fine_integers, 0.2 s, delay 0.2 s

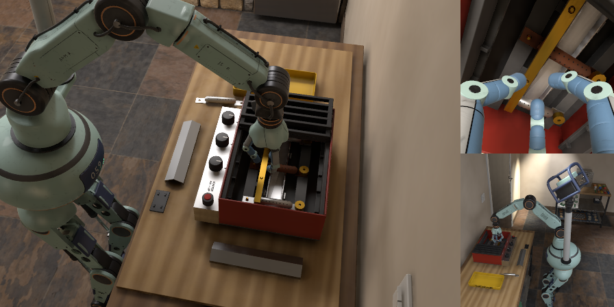R 573 21 976, 0 0 -100, 100 1 0, 31, tips 0 -23 147, 20 12 147, -21 12 147. Base. Camera 634 -758 1954, -12 62 -77, 98 20 0
57324,2128,97635,22119,22283,35,3105,0,-2309,14664,2011,1175,14687,-2088,1224,14663,0,0,0

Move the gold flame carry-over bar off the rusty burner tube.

57319,2130,96491,22178,22251,55,3083,0,-2305,14669,1992,1178,14691,-2081,1210,14668,1,1,1
